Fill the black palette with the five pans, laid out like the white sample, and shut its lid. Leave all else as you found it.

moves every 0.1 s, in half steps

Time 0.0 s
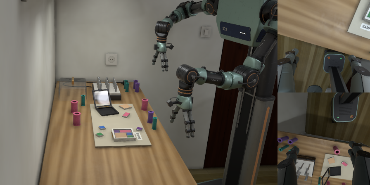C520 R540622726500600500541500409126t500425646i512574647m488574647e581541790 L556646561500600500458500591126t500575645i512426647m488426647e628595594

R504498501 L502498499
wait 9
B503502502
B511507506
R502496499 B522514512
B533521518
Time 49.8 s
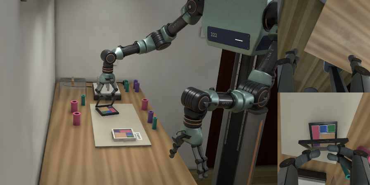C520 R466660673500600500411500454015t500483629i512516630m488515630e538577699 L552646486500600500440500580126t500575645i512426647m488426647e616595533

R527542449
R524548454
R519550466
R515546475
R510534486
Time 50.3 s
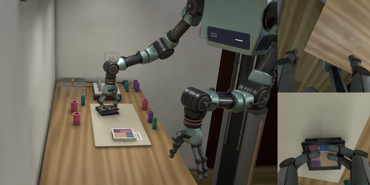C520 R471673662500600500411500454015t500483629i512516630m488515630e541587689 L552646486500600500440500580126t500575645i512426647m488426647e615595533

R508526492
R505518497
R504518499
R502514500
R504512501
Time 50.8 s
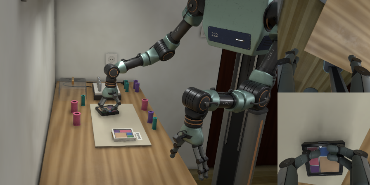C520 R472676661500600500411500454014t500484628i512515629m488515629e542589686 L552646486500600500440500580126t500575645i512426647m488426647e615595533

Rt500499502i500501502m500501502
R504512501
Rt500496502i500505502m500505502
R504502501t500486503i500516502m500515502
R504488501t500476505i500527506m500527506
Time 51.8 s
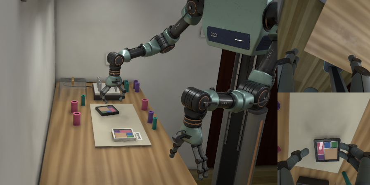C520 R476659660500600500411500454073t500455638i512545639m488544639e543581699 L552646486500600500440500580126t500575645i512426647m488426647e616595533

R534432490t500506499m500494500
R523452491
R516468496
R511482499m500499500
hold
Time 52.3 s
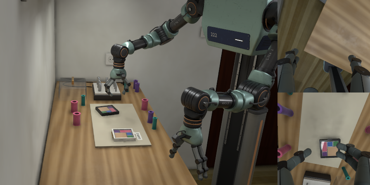C520 R482648658500600500411500454061t500461637i512539638m488539639e542571708 L551646486500600500440500580126t500575645i512426647m488426647e615595533

hold
hold
hold
hold
hold
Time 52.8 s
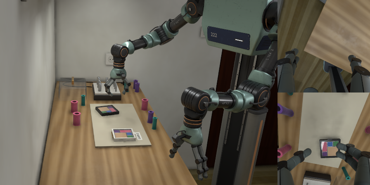C520 R482648658500600500411500454061t500460637i512539638m488538639e542571708 L552646486500600500440500580126t500575645i512426647m488426647e615595533

hold
hold
hold
hold
hold
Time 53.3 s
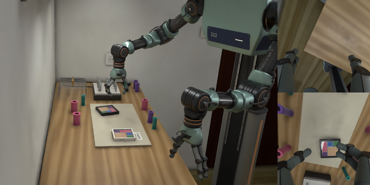C520 R482648658500600500411500454061t500460637i512539638m488538639e541571708 L552646486500600500440500580126t500575645i512426647m488426647e615595533

done
